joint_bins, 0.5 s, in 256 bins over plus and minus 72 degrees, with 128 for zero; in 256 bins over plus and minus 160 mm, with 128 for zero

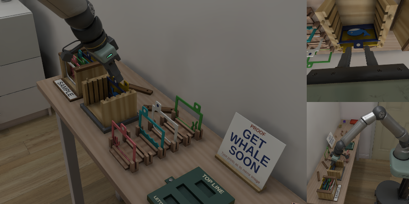R joints -12 41 16 91 -40 33 54, 651 224 132, 41 -2 -91, 0 100 -2, 33. Torso joints 524. Camera 253 -512 612, 49 66 -57, 82 -58 2

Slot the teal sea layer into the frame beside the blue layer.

150 120 137 137 133 126 111 76 128
